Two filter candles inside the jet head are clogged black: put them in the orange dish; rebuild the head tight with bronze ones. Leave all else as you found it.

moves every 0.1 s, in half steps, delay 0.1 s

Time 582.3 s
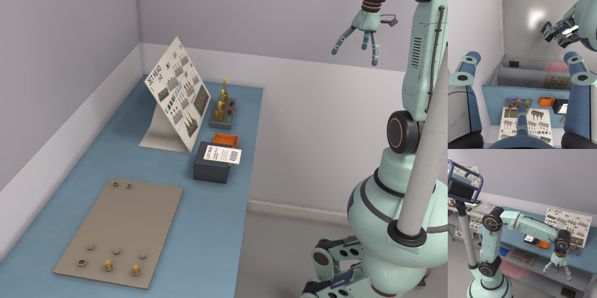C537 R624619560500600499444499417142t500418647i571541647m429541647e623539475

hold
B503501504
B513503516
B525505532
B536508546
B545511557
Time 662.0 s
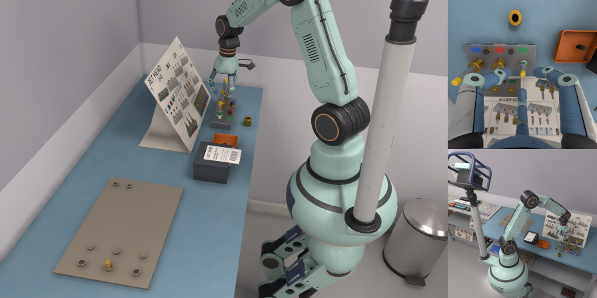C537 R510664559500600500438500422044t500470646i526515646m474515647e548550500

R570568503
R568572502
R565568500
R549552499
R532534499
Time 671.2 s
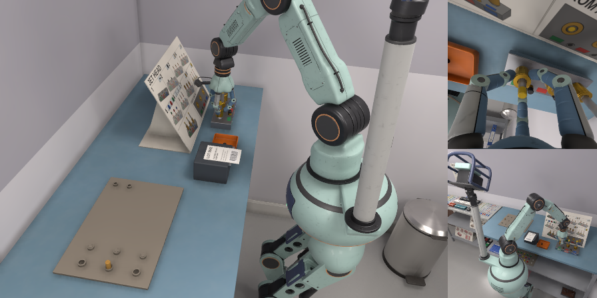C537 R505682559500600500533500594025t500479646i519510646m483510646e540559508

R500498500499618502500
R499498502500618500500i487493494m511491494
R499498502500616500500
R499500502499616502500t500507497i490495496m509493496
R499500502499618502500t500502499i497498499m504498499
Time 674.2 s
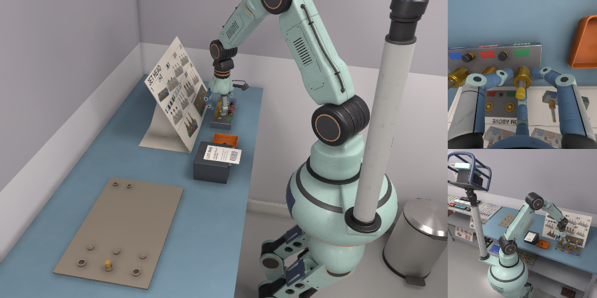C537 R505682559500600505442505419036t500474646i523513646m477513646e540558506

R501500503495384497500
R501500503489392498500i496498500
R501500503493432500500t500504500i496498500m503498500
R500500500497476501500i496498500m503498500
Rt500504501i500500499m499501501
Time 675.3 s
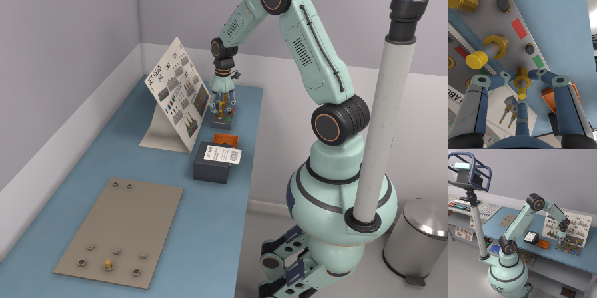C537 R505682559500600500526500403026t500479646i518510646m481511646e540559508

R498500499500616500500
R500500500499618502500m512492494
R500500500499616502500
R499500502500616500500
R499500502500614500500
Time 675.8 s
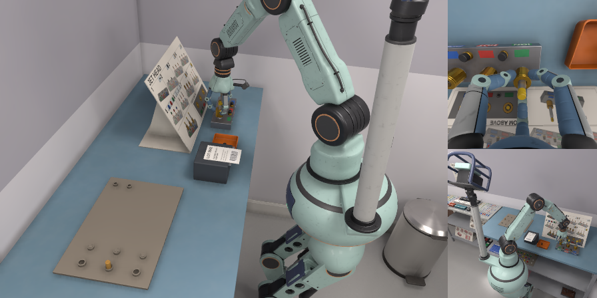C537 R505682559500600500436500424026t500479646i518509646m481511646e540559508

R499500502499616502500
R499500502499616502500i486495494
R501500503499618502500
R501500503499616502500
R501500503499618502500
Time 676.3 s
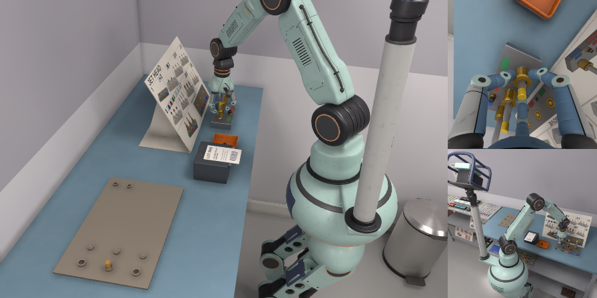C537 R505682559500600500406500533026t500479646i518509646m481511646e540559508

R501500503500618500500
R502500501500618500500m511491494
R502500501499616502500
R502500501499618502500
R502500501500618500500
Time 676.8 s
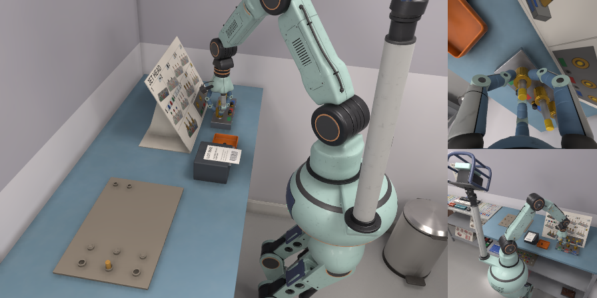C537 R504682559500600500489500599026t500479646i518510646m481510646e540559508

R502500501500618500500
R502500501499616502500
R503500499499616502500
R503500499500616500500
R501500498498618499500
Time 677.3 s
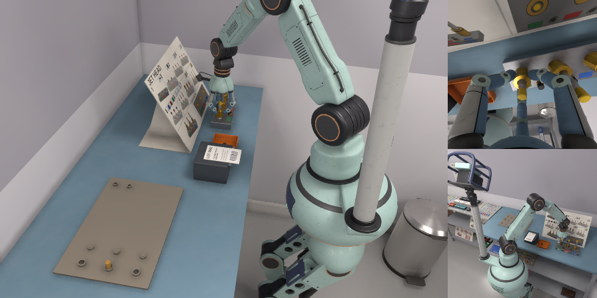C537 R504683559500600500584500554025t500479646i518510646m481510646e540559508

R501500498497618501500
R501500498500616500500t500505498i493498498m506496498
R501500498500616500500t500499500i499500500m500499500
R501500498503562499500t500498500i502501500m498501500
R499500497509470497500t500496500i503502500m497502500
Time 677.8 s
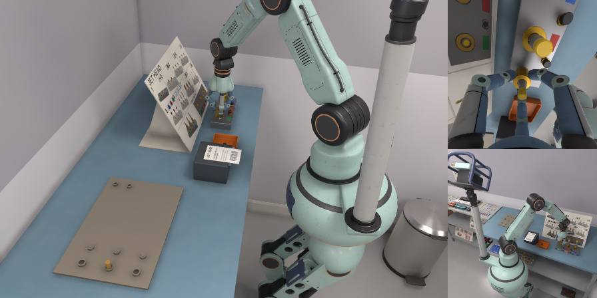C537 R505683559500600500586500448027t500478646i518510647m480510646e540559508

R498500499511406495500
R498500499505386496500m499501500
R500500500502382494500i502502500
R501498503500382493500m500501500
R500498500500384493500i502501500
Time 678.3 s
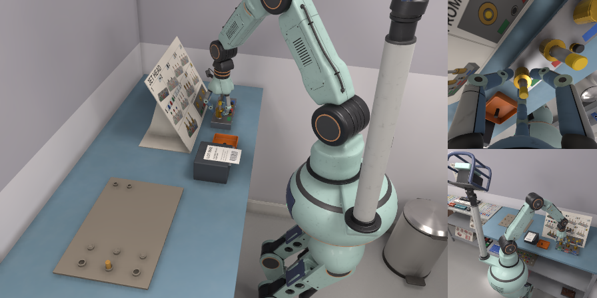C537 R505683559501600506598498518034t500474646i521512647m478512646e540558506

R500500500500386493500t500499500m499501500
R500500500500382493500
R500500500500382493500
R500500500500384493500
R500500500498384492500
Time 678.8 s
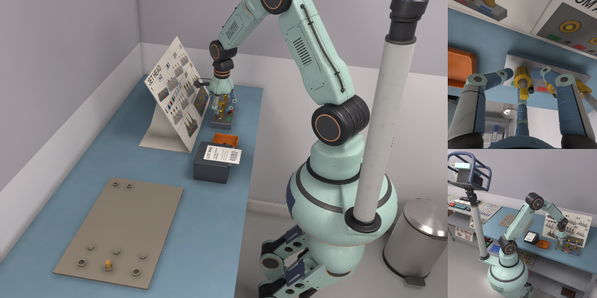C537 R505682559501600506526494596037t500473646i523513647m477513646e540558506

R500500500498382492500
R499500502500384493500
R500500500500384493500
R500500500500382493500
R500500500499386494500
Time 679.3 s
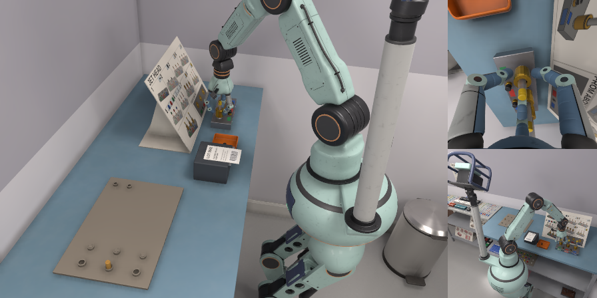C537 R505682559501600506433496574037t500473646i523513647m477513646e540558506

R500500500500386493500
R500500500500384493500
R500500500500382493500
R500500500500382493500
R500500500500384493500
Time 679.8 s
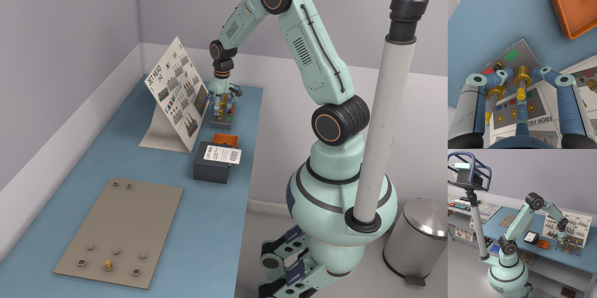C537 R504682559500600506407503463037t500473646i523513647m477513646e540558506

R500500500500384493500
R500500500500382493500
R500500500497384493500t500505500i495498500m504498500
R502500501492384497500
R501500503491410499500i495498500m504498500
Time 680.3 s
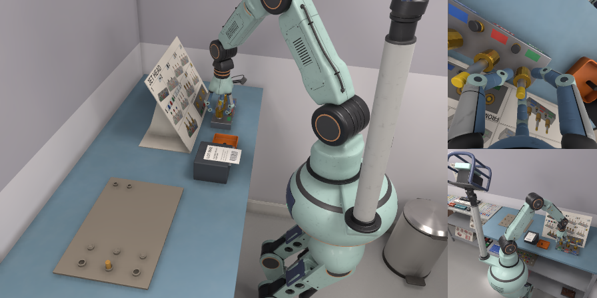C537 R505682559501600505493505400035t500475646i522513647m477513646e540558506

R501500503496456499500t500505500i495497500m504498500
R500500500t500505500i498498500m500501500
Rt500501500i498498499m502500500
Rt500504498i493495496m507497497
R500502500500526500500t500507496i489493494m512494495
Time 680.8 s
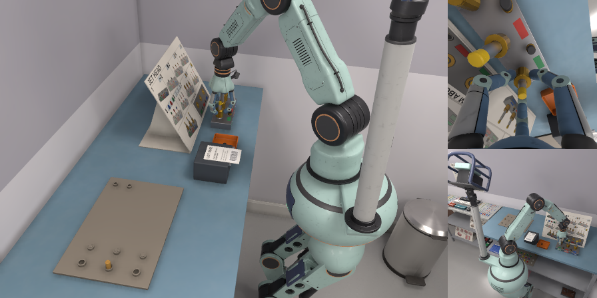C537 R505682559500600500534500406028t500479647i518511648m479511647e540559508

R500502500499574502500t500508496m511494495
R500500500499606502500
R500500500498616499500i488495495m509493495
R500500500498616499500t500508496i487495494m511492494
R500500500499616502500t500510496i485494493m512491494
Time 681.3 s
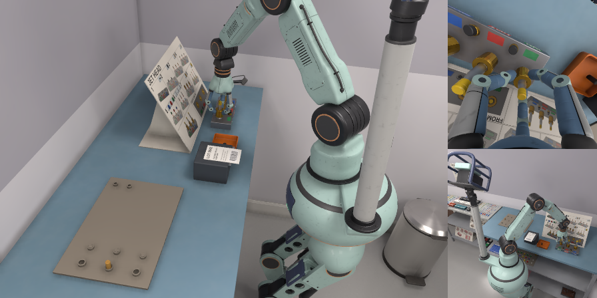C537 R505683559500600500465500406025t500480646i518510647m482511646e540559508

R500500500499616502500
R500500500500618500500m512491494
R499500502500616500500
R499500502499616502500
R499500502499616502500
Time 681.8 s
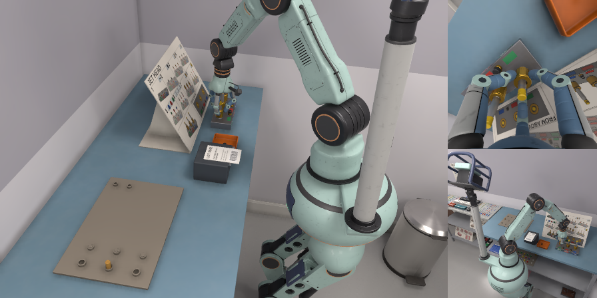C537 R505683559500600500402500480025t500480646i518510646m482511646e540559508

R501500503500618500500
R502500501500616500500
R502500501499616502500
R502500501499618502500i484495493m511490494
R502500501499616502500
